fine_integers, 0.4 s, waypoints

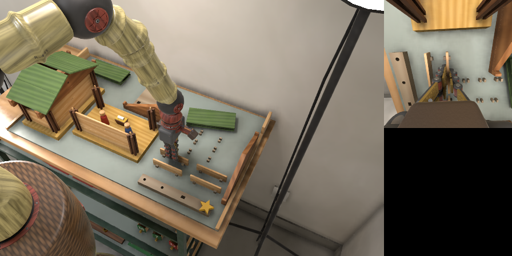R 555 -60 40, -1 0 -100, 96 27 -1, 5. Base. Camera 95 -572 1025, 47 43 -77, 68 -73 0
55456,-5981,4012,-18937,-25014,50,522,0,0,0

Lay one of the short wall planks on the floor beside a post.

54942,-3778,12383,-20141,-24130,16,0,-1,-1,0
